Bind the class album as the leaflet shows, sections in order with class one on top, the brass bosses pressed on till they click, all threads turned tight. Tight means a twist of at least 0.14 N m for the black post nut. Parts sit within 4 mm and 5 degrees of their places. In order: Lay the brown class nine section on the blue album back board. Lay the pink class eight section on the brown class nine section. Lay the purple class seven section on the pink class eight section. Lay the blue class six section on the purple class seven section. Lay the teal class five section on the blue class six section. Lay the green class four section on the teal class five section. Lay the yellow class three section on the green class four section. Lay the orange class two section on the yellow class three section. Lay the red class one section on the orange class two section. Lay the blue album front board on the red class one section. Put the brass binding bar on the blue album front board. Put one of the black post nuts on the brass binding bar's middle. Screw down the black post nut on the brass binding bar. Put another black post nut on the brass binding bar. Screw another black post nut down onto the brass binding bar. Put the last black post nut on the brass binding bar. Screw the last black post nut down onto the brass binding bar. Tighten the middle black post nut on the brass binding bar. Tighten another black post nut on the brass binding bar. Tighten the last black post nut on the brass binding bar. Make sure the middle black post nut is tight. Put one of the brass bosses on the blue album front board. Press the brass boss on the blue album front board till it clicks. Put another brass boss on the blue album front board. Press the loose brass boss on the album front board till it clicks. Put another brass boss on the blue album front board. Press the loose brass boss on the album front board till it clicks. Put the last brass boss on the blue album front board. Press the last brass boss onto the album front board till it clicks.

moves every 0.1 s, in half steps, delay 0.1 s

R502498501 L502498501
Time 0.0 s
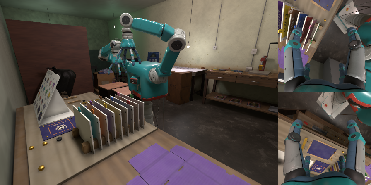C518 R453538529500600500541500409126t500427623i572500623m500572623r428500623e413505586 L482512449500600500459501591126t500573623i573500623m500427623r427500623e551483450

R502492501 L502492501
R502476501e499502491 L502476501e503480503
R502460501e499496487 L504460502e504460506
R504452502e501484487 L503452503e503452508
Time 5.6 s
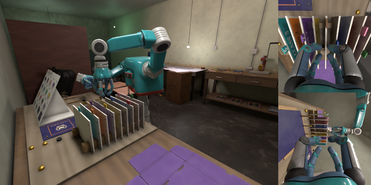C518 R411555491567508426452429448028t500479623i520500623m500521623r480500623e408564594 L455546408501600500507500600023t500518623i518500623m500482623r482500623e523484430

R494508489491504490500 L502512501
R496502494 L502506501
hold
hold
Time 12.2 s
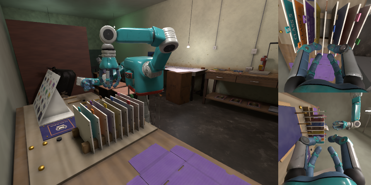C518 R409556489566500425446430453028t500479623i521500623m500521623r479500623e412567591 L465534402497600498498502600025t500519623i519500623m500481623r481500623e534485430

L528502483501492503500e525520491
L525506486503492503500e523522490
L522508489504494502500e520524489
L518510492504496502500e516526487
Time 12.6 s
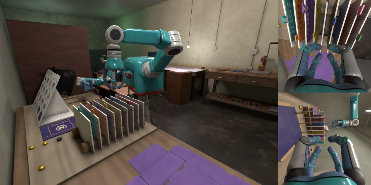C518 R409556489566500425446430453028t500479623i521500623m500521623r479500623e412567591 L470535398494600499492500600025t500519623i519500623m500481623r481500623e540489428

L513514495504496502500e512528487
L507516499506498502500e508530486
L501518503506500500500e502530484
L494516504504502500500e496528483
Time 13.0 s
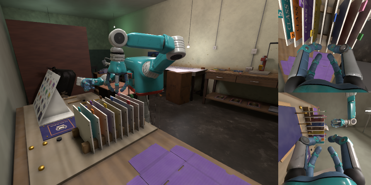C518 R409556489566500425446430453028t500479623i521500623m500521623r479500623e412567591 L473538397493600502489497599025t500519623i519500623m500481623r481500623e542495425

L488516508504502500500e491526485
L485516511503504499500e488524487
L481514514503506499500e484524487
L479508515503508499500e481518488
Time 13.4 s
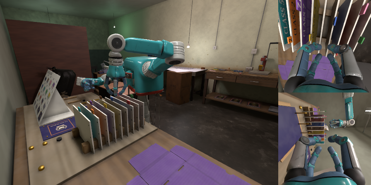C518 R409556489566500425446430453028t500479623i521500623m500521623r479500623e412567591 L471542399493600506491494599025t500519623i519500623m500481623r481500623e541501422

L476506516501508498500e479512489
L475504518499508497500e476510490
L475502520497508497500e475506492
L477498519497508497500e477506493
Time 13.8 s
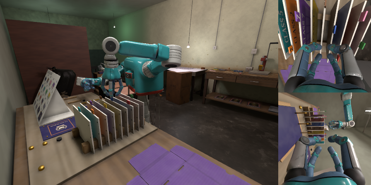C518 R409556489566500425446430453028t500479623i521500623m500521623r479500623e412567591 L465545402495600507497493600025t500519623i519500623m500481623r481500623e536504419

L477494519497508497500e476502495
L481494516497508497500e480500496
L481492514494508498500e477494497
L484494513494506498500e481494499
